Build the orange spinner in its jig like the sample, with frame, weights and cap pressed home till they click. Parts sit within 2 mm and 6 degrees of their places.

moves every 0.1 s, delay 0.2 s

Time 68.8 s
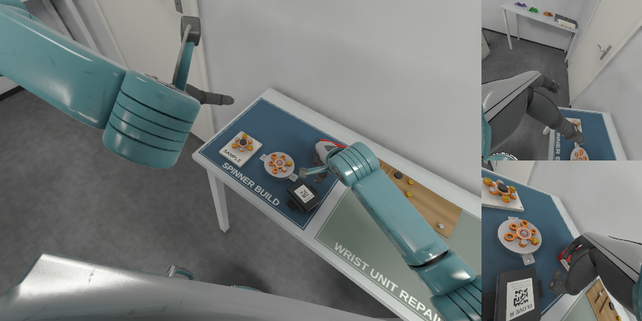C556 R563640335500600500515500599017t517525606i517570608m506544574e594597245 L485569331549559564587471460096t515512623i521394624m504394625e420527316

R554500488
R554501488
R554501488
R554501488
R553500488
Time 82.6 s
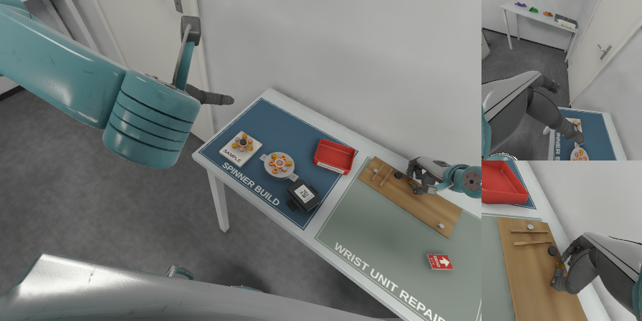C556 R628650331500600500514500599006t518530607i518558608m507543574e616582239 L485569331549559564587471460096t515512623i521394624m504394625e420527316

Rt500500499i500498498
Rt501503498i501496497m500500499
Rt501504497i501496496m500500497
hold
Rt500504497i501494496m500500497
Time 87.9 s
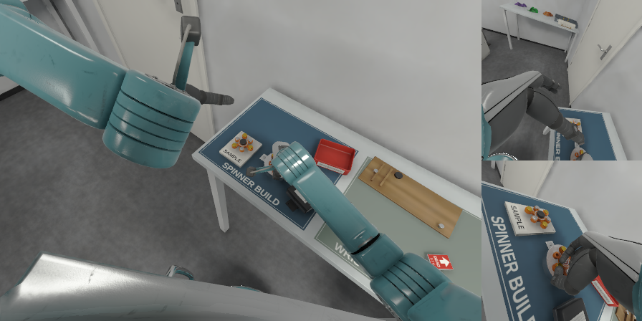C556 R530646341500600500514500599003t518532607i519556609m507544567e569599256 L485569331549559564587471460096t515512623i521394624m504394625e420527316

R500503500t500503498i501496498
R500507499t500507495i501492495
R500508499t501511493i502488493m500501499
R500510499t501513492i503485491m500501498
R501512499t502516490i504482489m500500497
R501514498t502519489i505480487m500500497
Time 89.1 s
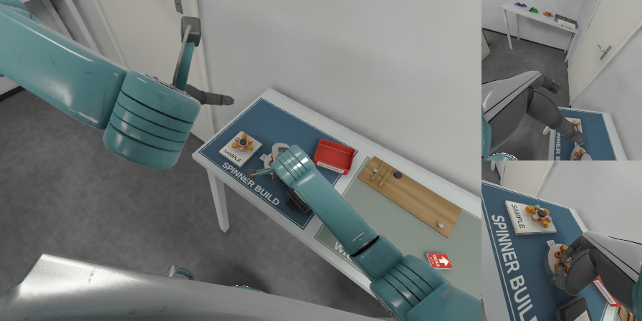C556 R530647341499600502514498599003t518533606i518557608m507545563e569600256 L485569331549559565587471460096t515512623i521394624m504394625e420528316

R500507499t500499500i500499500
R500504500i500501500
R500501500t500498500i500502500
R500499500t500497500i499503500
R500498500t500496501i499503500
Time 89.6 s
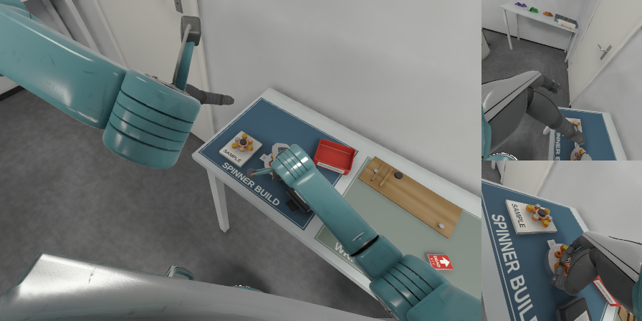C556 R530647340500600500514500599005t518532606i519558608m507545563e568600256 L485569331549559564587471460096t515512623i521394624m504394625e420527316

R500495500t499492502i498510500m500499504
R501492500t499494501i499509500m500499506
R508488497t499497500i499506500m500500506
R518485493m500500506
R532488488t500501499m499499505
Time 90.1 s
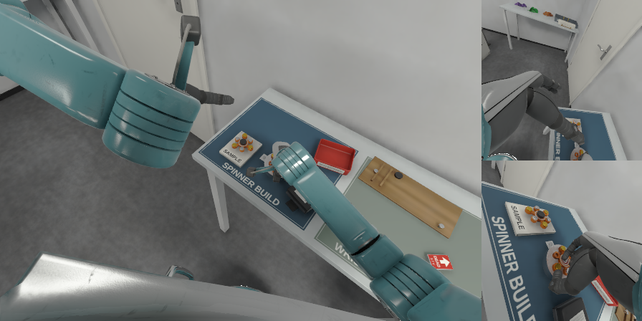C556 R531644340500600500514500599017t517524607i517568608m507544568e570599256 L485569331549559564587471460096t515512623i521394624m504394625e420527316

R544493483m499499504e537501481
R550498480e542499476
R552500480m500500501e541496474
R552500480e539494473
R552500480e539491472
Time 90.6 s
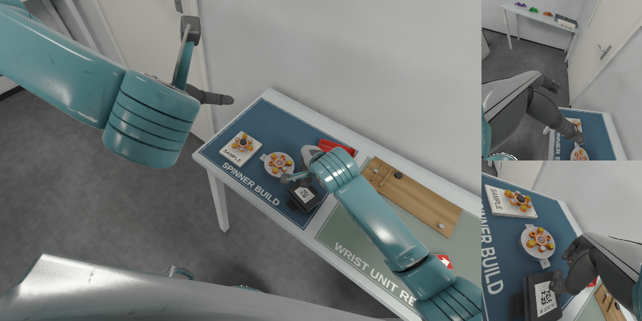C556 R552640331500600500514500599016t517525606i517568608m506543574e588599245 L485569331549559564587471460096t515512623i521394624m504394625e420527316

R552501480e538487472
R552501480
R552500480
R551500480
R551500480
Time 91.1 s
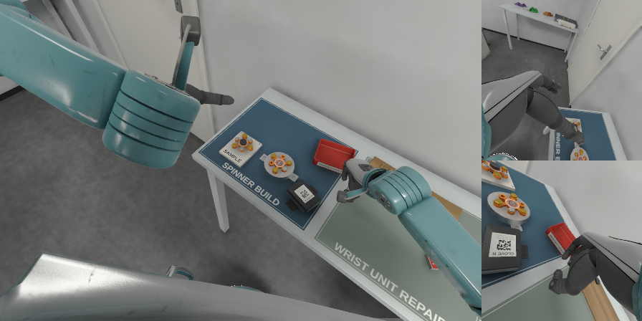C556 R579640321500600500514500599016t517525606i517568608m506543574e607592230 L485569331549559564587471460096t515512623i521394624m504394625e420527316

R552501480
R552501480
R552500480
R552500480
R551500480
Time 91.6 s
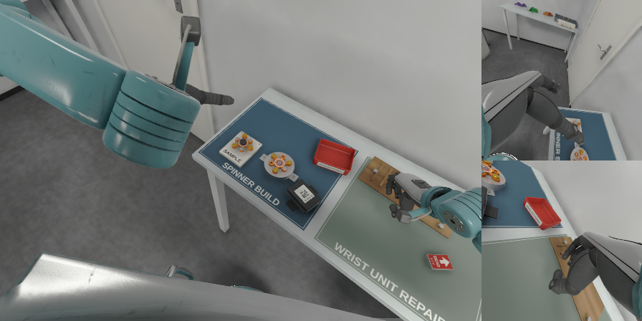C556 R606640310500600500514500599016t517525606i517568608m506543574e622578217 L485569331549559564587471460096t515512623i521394624m504394625e420527316

R550501480
R547501482
R540505485
R532508488
R521512492
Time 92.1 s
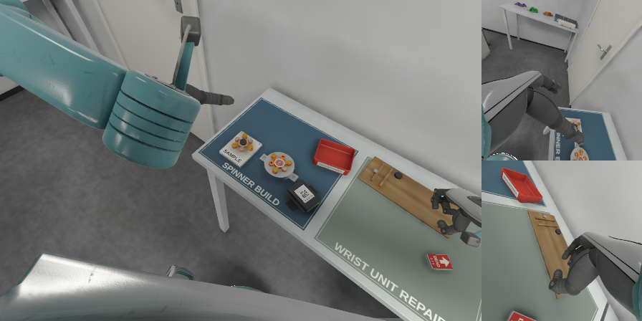C556 R631641300500600500514500599016t517525606i517568608m506543574e631562211 L485569331549559564587471460096t515512623i521394624m504394625e420527316

R511512495
R504508498
R501504499
hold
hold
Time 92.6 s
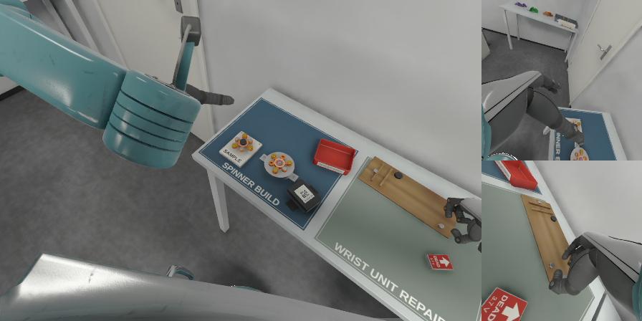C556 R637645298500600500514500599016t517525606i517568608m506543574e631561211 L485569331549559564587471460096t515512623i521394624m504394625e420527316

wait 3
R497505502t501505500i501495500
R494511503
R495512502i501495500
R497510501t500502500i500494500
Ri500495500
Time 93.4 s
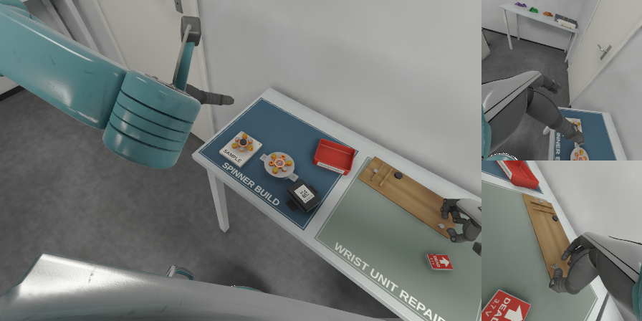C556 R635648299500600500514500599010t518529606i518564608m506543574e629565212 L485569331549559564587471460096t515512623i521394624m504394625e420527316

Rt500502500i501494500
R501500500t500503500i501494499
Rt500504500i501494499
Rt500504500i500495500
R500500500t500499500i500499500
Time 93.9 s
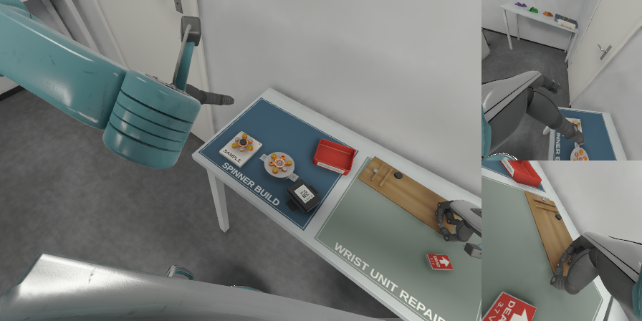C556 R635650299500600500514500599004t518532606i519557608m506543574e629566212 L485569331549559564587471460096t515512623i521394624m504394625e420527316

Rt500501498i500498498
Rt501504497i501496496m500500497
Rt501506497i501495497
Rt500505498m500500497
Ri501494497m500500497
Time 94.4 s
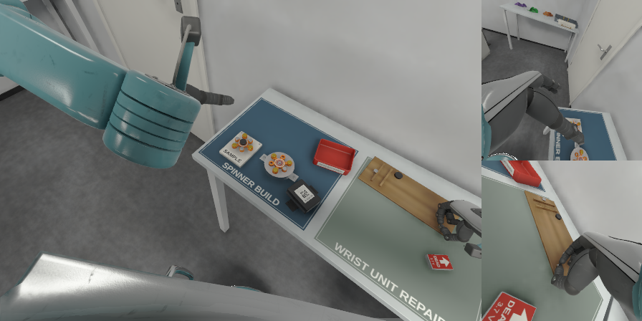C556 R635650299500600500514500599002t518533606i519556608m506543572e629566212 L485569331549559564587471460096t515512623i521394624m504394625e420527316

Rm500500497
Rm500500497
hold
Rm500500497
R500496500
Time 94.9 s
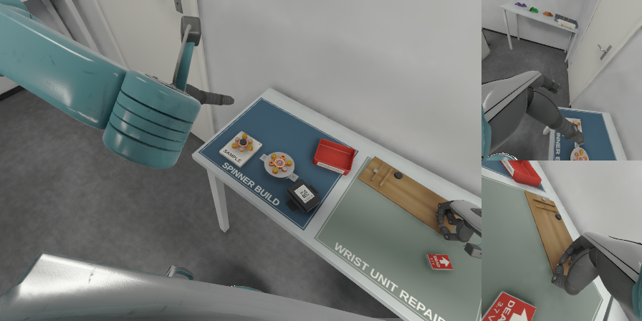C556 R635650299500600500514500599001t518534607i519556608m506543568e629566212 L485569331549559564587471460096t515512623i521394624m504394625e420527316

R500488500
R495480503m500501498
R485476508
R474480515
R464490519500499500500m500501498
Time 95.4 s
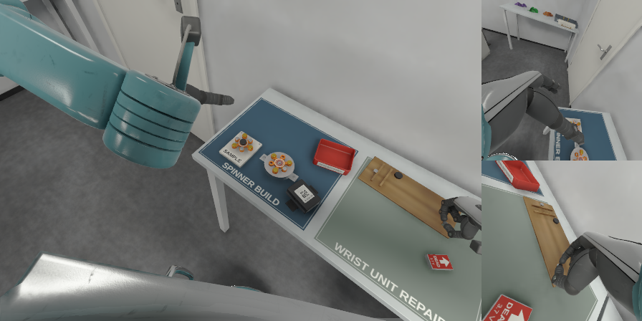C556 R632643300500600500514500599002t518534607i519556608m506544564e630563211 L485569331549559564587471460096t515512623i521394624m504394625e420527316

R459498522500498500500
R458500523500497500500
R458500523500497500500
R457500523500497500500
R457500523500497500500
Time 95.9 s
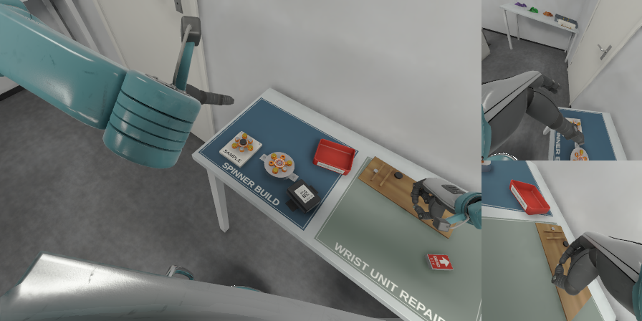C556 R612641311500600500511500599002t518534607i519556608m506545562e624576218 L485569331549559564587471460096t515512623i521394624m504394625e420527316

R458500522500497500500
R458500522501497501500e481518525
R458500523501497501500
R458500523500496500500
R458500522500496500500
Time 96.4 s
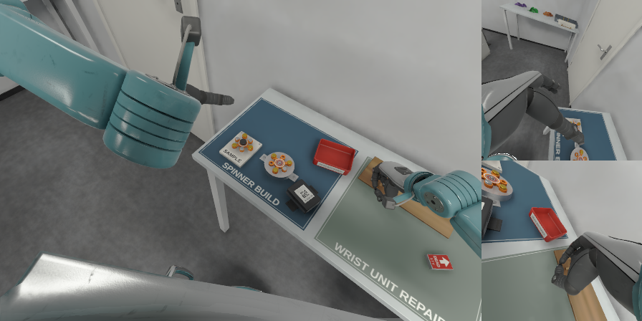C556 R590641323500600500505500600002t518534607i519556608m506545562e614587230 L485569331549559564587471460096t515512623i521394624m504394625e420527316

R458500522500497500500
R458500522500497500500
R458500523500497500500
R458500523500497500500
R458500522501497500500
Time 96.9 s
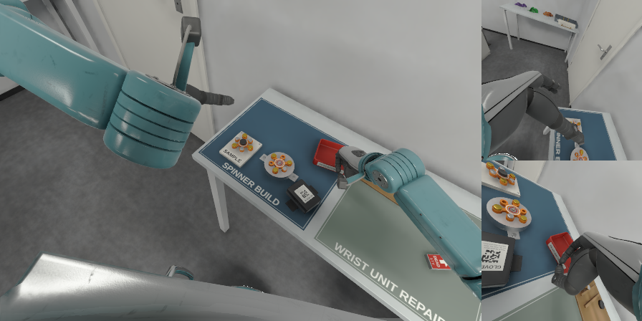C556 R569641335500600500499500600002t518534607i519556608m506545562e600594245 L485569331549559564587471460096t515512623i521394624m504394625e420528316

R458500522501498500500
R460501521500498500500
R463501520500498500500
R468502518
R472503515
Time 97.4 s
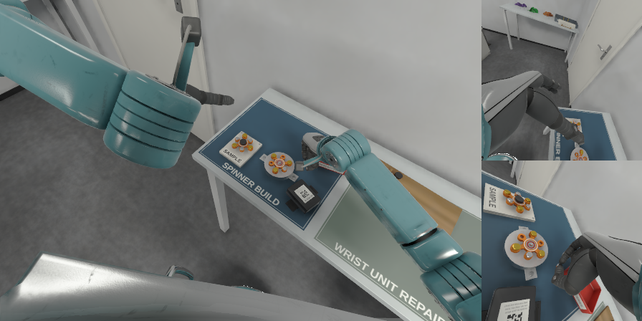C556 R548641347500600500495500600002t518534607i519556608m506545562e584595258 L485569331549559564587471460096t515512623i521394624m504394625e420528316

R478503512
R483502509
R489501506
hold
hold
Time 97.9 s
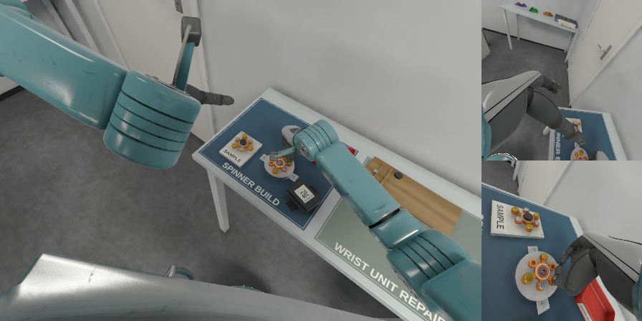C556 R537642353500600500495500600002t518534607i519556608m506545562e574593265 L485569331549559564587471460096t515512623i521394624m504394625e420528316

hold
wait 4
R500503500
R500506500
R499507500
R499506500
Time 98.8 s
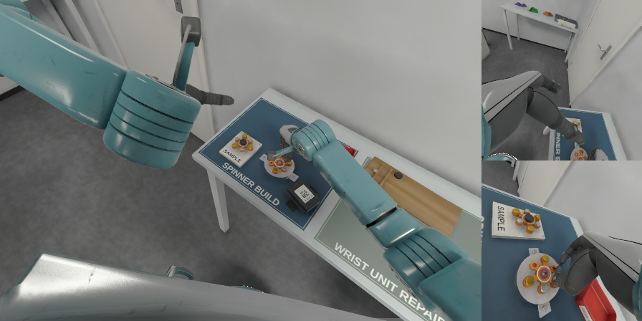C556 R537643353500600500495500600002t518534607i519556608m506545562e574593265 L485569331549559564587471460096t515512623i521394624m504394625e420528316

R500505500
R500504500
R500502500
hold
hold
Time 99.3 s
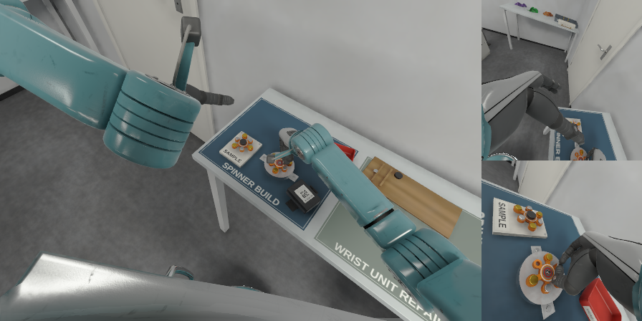C556 R536646353500600500495500600002t518534607i519556608m506545562e573594265 L485569331549559564587471460096t515512623i521394624m504394625e420528316

hold
R501503500t500507496i502491495m500500501
R501506500t501515491i504484489m500499502
R500508499t503524483i506477481
R500509499t503525482i506476479m500500501
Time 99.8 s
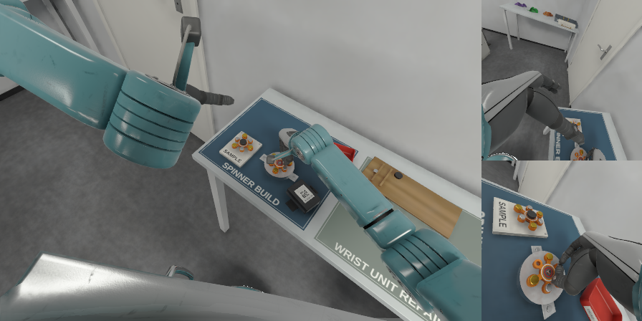C556 R537647353500600500495500600002t518534607i519556608m506545563e573594264 L485569331549559564587471460096t515512623i521394624m504394625e420527316

R501511499m500501499
R501513498
R501515498t504525482i506476480
R501516498
hold
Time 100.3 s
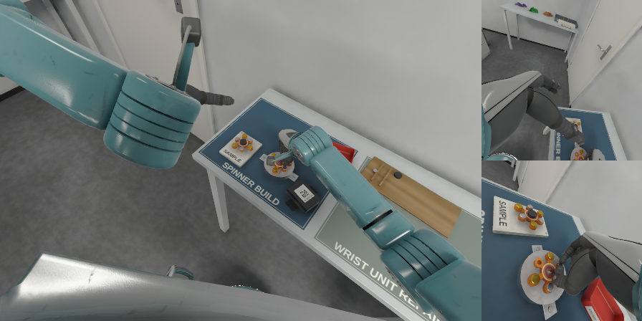C556 R536647354500600501495499600002t518534606i519556608m506545563e573594265 L485569331549559565587471460096t515512623i521394624m504394625e420528316

hold
R501511499t502514492i503486491
R501507499t500499500i500499500e503499502
R500503500i500501500e503499502
R500501500t500498500
R500499500t500497500i500503500
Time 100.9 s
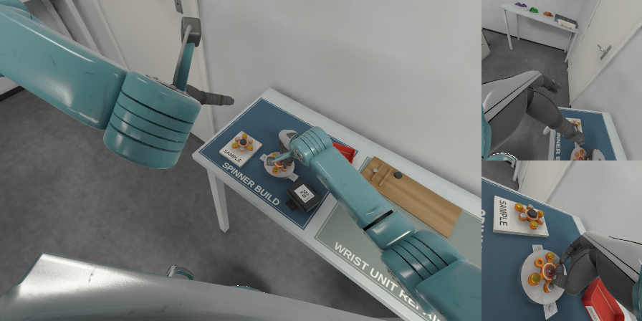C556 R536647353500600501495499600002t518534606i519557608m506545563e574594265 L485569331549559564587471460096t515512623i521394624m504394625e420528316

R500497500t500496500i500503500
R500495500t500492502i499510500m500499504
R501493500t499493501i498510500m500498507
R509488499t500496501m500498507
R520484497m500500506
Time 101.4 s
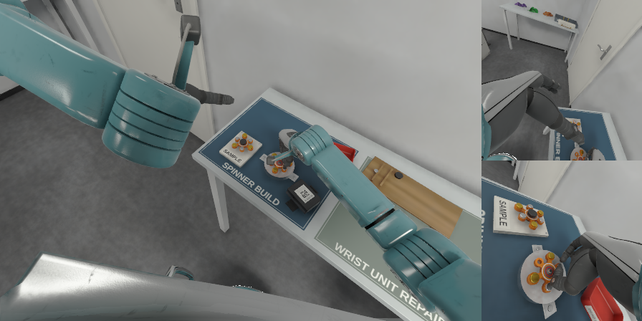C556 R537646352500600500495500600012t518527607i518564608m506545565e574593265 L485569331549559564587471460096t515512623i521394624m504394625e420527316

R536487494t500501500m500500505
R548494492
R556498491
R557499492
R557500491
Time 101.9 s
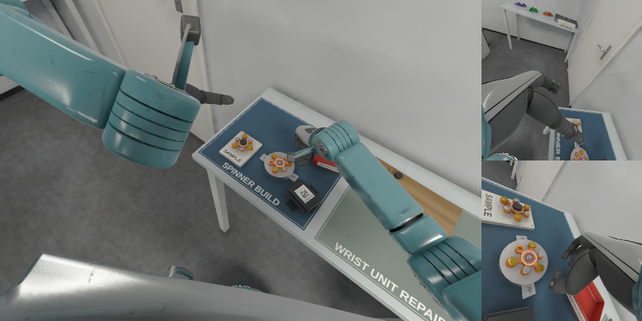C556 R550640350500600500495500600016t517525607i517569608m506543573e584593261 L485569331549559564587471460096t515512623i521394624m504394625e420527316

R557501491
R557500491
R557500491
R555501491
R552502492e524484490
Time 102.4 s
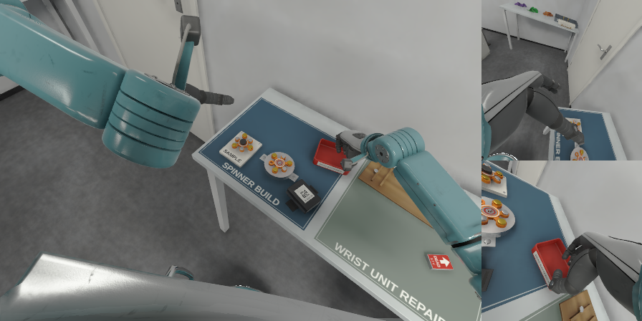C556 R583640345500600500495500600016t517525607i517569608m506543574e605588250 L485569331549559564587471460096t515512623i521394624m504394625e420527316

R545504494e519486493
R537507495e512491495
R524511496
R513513498
R505509499
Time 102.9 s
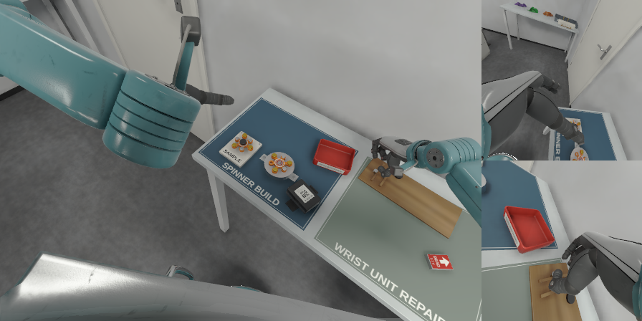C556 R606642341500600500495500600016t517525607i517569608m506543574e613583246 L485569331549559564587471460096t515512623i521394624m504394625e420527316

R501504499
hold
hold
hold
hold
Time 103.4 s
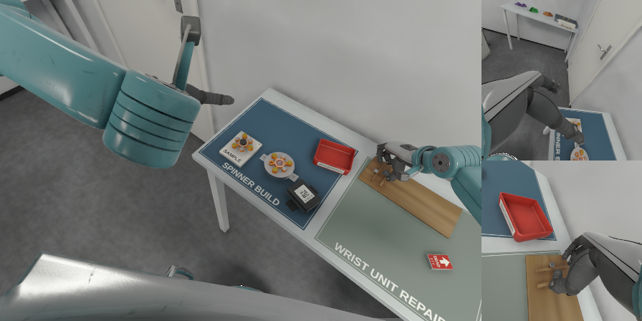C556 R608645341500600500495500600016t517525607i517569608m506543574e612583246 L485569331549559564587471460096t515512623i521394624m504394625e420527316

hold
R496505501t500505500i501495500
R493511502
R493512502i500495500
R497510501i500495500
Ri500495500
R500502500t500501500i501495500
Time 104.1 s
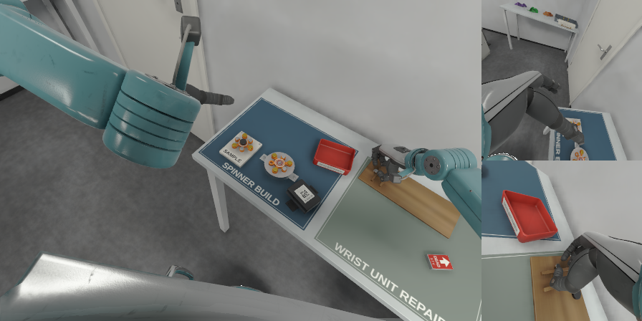C556 R606650341500600500495500600008t517530607i518563608m506543574e610585247 L485569331549559564587471460096t515512623i521394624m504394625e420527316

Rt500503500i501494500
Rt500504500i501494500
Ri500494500
Ri500494499
Rt500501498i500498498
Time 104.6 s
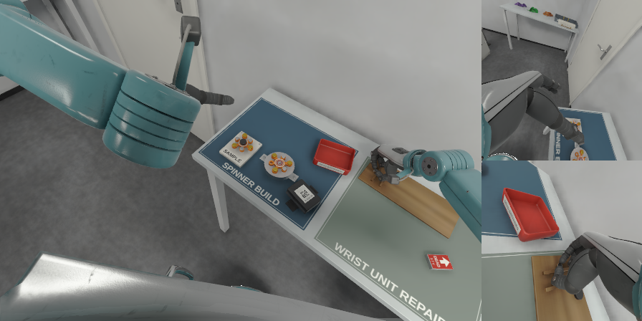C556 R606650341500600500495500600002t517533607i519556609m506543574e610585247 L485569331549559564587471460096t515512623i521394624m504394625e420527316

Rt501503497i501497497m500500498
Rm500500497
Rt501505498i501495498m500500497
Rt500502499i501496499m500500497
Rm500500497
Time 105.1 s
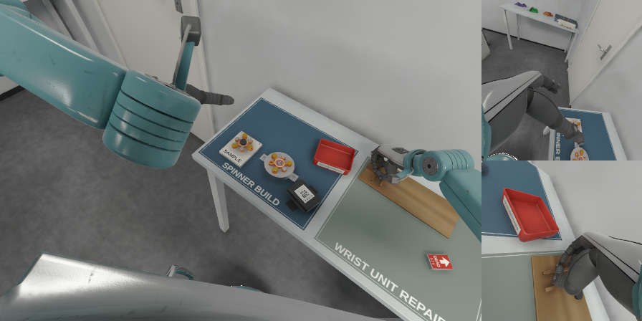C556 R606650341500600500495500600001t518534606i519556608m506543571e610585247 L485569331549559564587471460096t515512623i521394624m504394625e420527316

Rt500503499i501495498m500500497
Rt500503498i500495497m500500497
Rt500504498i500494497m500500497
R500497500t500505497m500500497
R500489500
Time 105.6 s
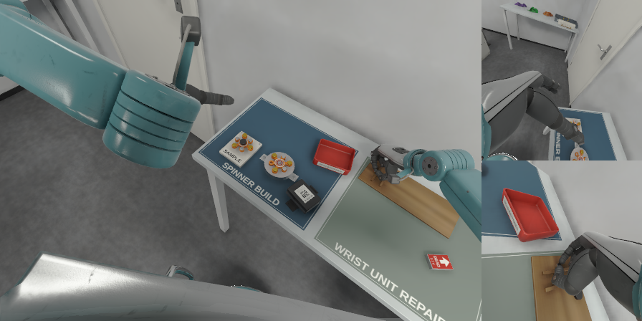C556 R606650341500600500495500600001t518534607i519555609m506543567e610585247 L485569331549559564587471460096t515512623i521394624m504394625e420527316

R494480501500499500500t500503498i501496497m500501498
R484476501500496500500m500501500
R473480502500493500500m500501501
R462490503500489500500i501496498m500500502
R455497504500486500500
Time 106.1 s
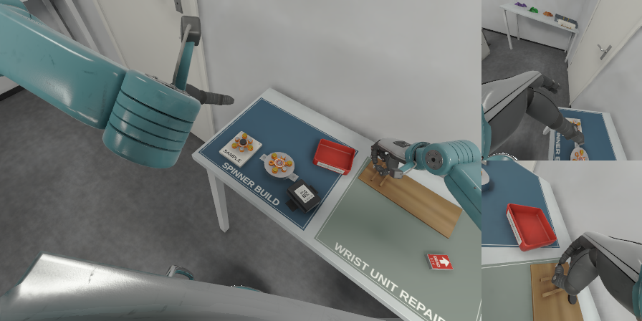C556 R600641342500600500490500599002t518534607i519555608m506544565e612583247 L485569331549559564587471460096t515512623i521394624m504394625e420527316

R453500503500484500500
R453500503500483501500
R454500503500482501500
R454500503500481500500
R454500504500481500500
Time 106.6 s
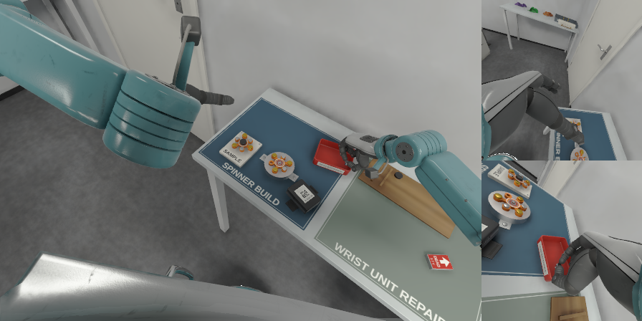C556 R576641344500600500462500593001t518534607i519555609m506544566e606585253 L485569331549559564587471460096t515512623i521394624m504394625e420527316

R454500504500481500500
R454500503500481500500
R453500503500482500500
R454500503499484501500
R456500503500486501500
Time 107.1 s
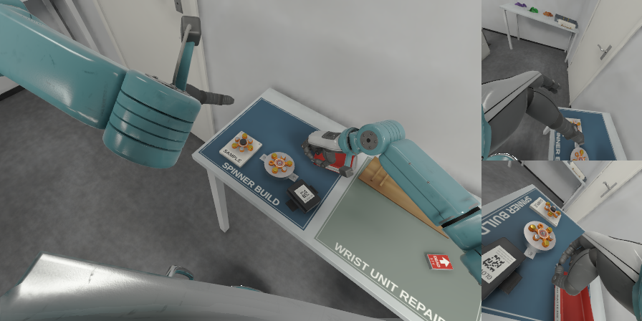C556 R552641346500600500433500574001t518534607i519555609m506544566e596586263 L485569331549559564587471460096t515512623i521394624m504394625e420527316

R460501503500488500500
R465503502500491500500
R470502502500494500500
R476502502
R481501502
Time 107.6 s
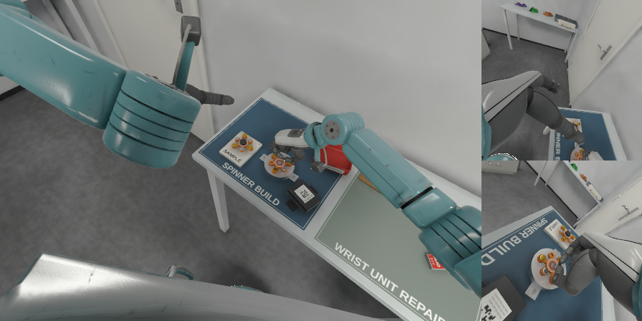C556 R532641347500600500420500560001t518534607i519555609m506544566e584585271 L485569331549559564587471460096t515512623i521394624m504394625e420527316

R488501501
hold
hold
hold
hold
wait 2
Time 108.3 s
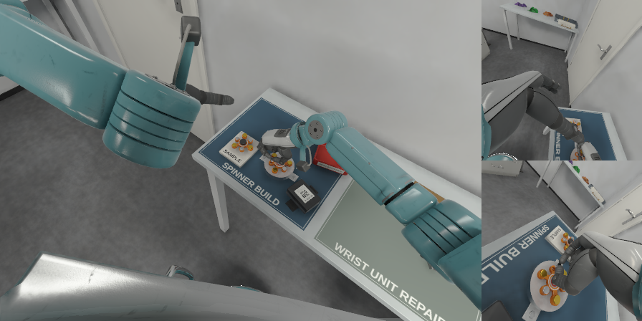C556 R527642348500600500420500560001t518534607i519555609m506544566e580585273 L485569331549559564587471460096t515512623i521394624m504394625e420527316

hold
R500503501
R500506501
R499507501
R500506500
R500505500
R500504500
hold
